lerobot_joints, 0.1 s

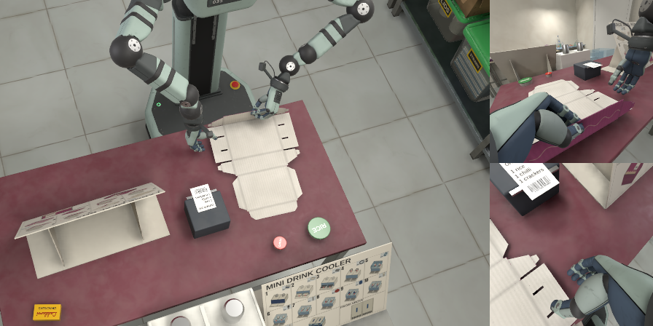R joints 102 38 48 105 45 2 64, 470 -169 62, 11 70 -71, 6 -71 -70, 48, tips 13 9 104, 18 70 105, 3 70 105, -10 70 102. L joints 70 47 68 119 0 29 -50, 419 13 83, -10 -66 -74, -99 16 -1, 0, tips 13 -30 103, 18 -38 104, 3 -39 102, -10 -38 102. Torso joints 788. Base. Camera 1336 -567 1876, -37 24 -90, 35 93 11
{"right_j1.pos": 102.4, "right_j2.pos": 38.4, "right_j3.pos": 47.9, "right_j4.pos": 104.6, "right_j5.pos": 44.6, "right_j6.pos": 1.5, "right_j7.pos": 64.4, "right_grip.pos": 59, "right_thumb_x.pos": 12.6, "right_thumb_y.pos": 9.3, "right_thumb_z.pos": 104.4, "right_index_x.pos": 17.6, "right_index_y.pos": 69.7, "right_index_z.pos": 105.4, "right_middle_x.pos": 3.4, "right_middle_y.pos": 69.9, "right_middle_z.pos": 105.4, "right_ring_x.pos": -10.4, "right_ring_y.pos": 70.5, "right_ring_z.pos": 102.2, "left_j1.pos": 70.4, "left_j2.pos": 47.2, "left_j3.pos": 68.0, "left_j4.pos": 119.0, "left_j5.pos": 0.2, "left_j6.pos": 29.4, "left_j7.pos": -50.3, "left_grip.pos": 0, "left_thumb_x.pos": 13.4, "left_thumb_y.pos": -30.3, "left_thumb_z.pos": 102.7, "left_index_x.pos": 17.5, "left_index_y.pos": -38.2, "left_index_z.pos": 104.1, "left_middle_x.pos": 3.5, "left_middle_y.pos": -38.5, "left_middle_z.pos": 102.4, "left_ring_x.pos": -10.3, "left_ring_y.pos": -38.5, "left_ring_z.pos": 102.1, "t1.pos": 788.0, "forward.pos": 0.0, "left.pos": 0.0, "turn_left.pos": 0.0}

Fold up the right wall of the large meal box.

{"right_j1.pos": 102.2, "right_j2.pos": 39.7, "right_j3.pos": 48.3, "right_j4.pos": 104.9, "right_j5.pos": 44.6, "right_j6.pos": 0.8, "right_j7.pos": 67.0, "right_grip.pos": 60, "right_thumb_x.pos": 12.8, "right_thumb_y.pos": 9.1, "right_thumb_z.pos": 104.4, "right_index_x.pos": 17.6, "right_index_y.pos": 69.9, "right_index_z.pos": 105.4, "right_middle_x.pos": 3.4, "right_middle_y.pos": 69.9, "right_middle_z.pos": 105.4, "right_ring_x.pos": -10.4, "right_ring_y.pos": 70.2, "right_ring_z.pos": 102.2, "left_j1.pos": 70.4, "left_j2.pos": 47.2, "left_j3.pos": 68.0, "left_j4.pos": 118.9, "left_j5.pos": 0.2, "left_j6.pos": 29.3, "left_j7.pos": -50.2, "left_grip.pos": 0, "left_thumb_x.pos": 16.5, "left_thumb_y.pos": -60.2, "left_thumb_z.pos": 85.8, "left_index_x.pos": 14.2, "left_index_y.pos": -16.4, "left_index_z.pos": 90.2, "left_middle_x.pos": 4.5, "left_middle_y.pos": -31.5, "left_middle_z.pos": 97.8, "left_ring_x.pos": -9.7, "left_ring_y.pos": -36.0, "left_ring_z.pos": 100.9, "t1.pos": 788.0, "forward.pos": 0.0, "left.pos": 0.1, "turn_left.pos": 0.0}
